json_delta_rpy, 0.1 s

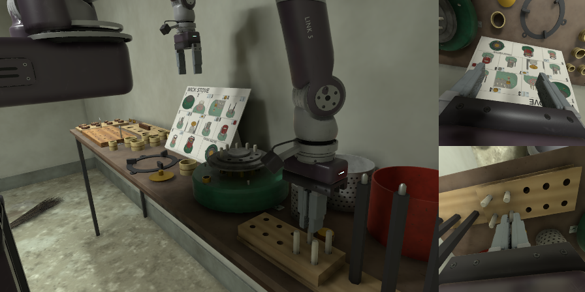R 345 -367 74, -1 1 -100, 0 100 1, 9. L 487 240 338, 0 -1 -100, 0 100 -1, 94. Base. Camera -36 -625 352, 57 77 -28, 80 -60 -6

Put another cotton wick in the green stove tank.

{"right": {"position": {"x": -0.2, "y": 0.1, "z": 7.0}, "grip": 0.00}}
